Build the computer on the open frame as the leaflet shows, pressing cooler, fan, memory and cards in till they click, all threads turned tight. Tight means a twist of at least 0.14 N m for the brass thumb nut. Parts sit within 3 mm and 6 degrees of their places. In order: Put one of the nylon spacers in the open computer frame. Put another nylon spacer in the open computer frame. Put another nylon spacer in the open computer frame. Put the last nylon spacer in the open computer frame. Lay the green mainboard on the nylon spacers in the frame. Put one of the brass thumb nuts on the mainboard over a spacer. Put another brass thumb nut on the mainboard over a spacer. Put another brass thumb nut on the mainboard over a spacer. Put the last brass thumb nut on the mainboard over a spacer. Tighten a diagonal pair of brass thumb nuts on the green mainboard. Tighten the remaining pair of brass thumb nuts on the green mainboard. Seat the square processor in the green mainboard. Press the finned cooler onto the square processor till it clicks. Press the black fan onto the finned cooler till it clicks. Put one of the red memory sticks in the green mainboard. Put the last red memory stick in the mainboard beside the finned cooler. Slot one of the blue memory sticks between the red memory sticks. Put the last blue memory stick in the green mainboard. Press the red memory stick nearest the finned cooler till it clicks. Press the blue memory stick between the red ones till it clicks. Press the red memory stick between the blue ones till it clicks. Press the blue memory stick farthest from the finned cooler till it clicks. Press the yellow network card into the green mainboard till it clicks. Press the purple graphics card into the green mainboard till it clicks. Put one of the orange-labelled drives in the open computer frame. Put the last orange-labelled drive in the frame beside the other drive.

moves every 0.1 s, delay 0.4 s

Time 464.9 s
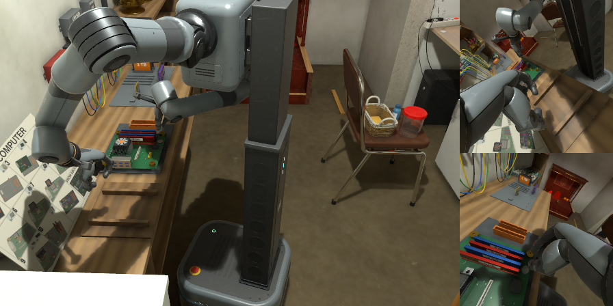C536 R430694560473596502516503599014t516531624i525562624m506562624r487540567e518657574 L403678460499600500469499405016t517476608i526431609m506456575r487460566e443561418

Rt503501500i500502501
Rt522508499i501514502m500510504r500499504
Rt543527488i505547496m500535506r500504526
Rt547543473i507569479m500563496r497540551
Rt527553460i506558475m500571480r492592534
Rt501547462i504534477m500553474r491597502
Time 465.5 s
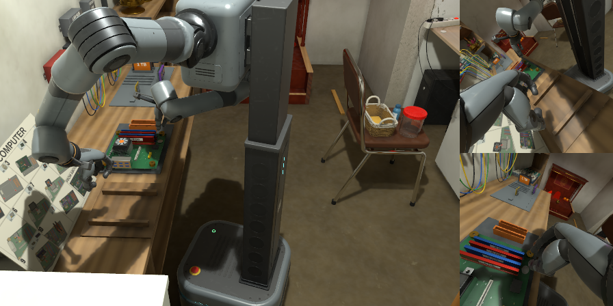C536 R430694560473596502516503599014t517532624i525562624m506562624r487540567e518657574 L403678460499600500469499405016t517476608i526431609m506456575r487460566e443561418

Rt488530477r494564478
Rt495509492i500503497m500508492
Rt496497503i498483515m500487510r500501499
Rt494483511i495452528m500444520r503468518
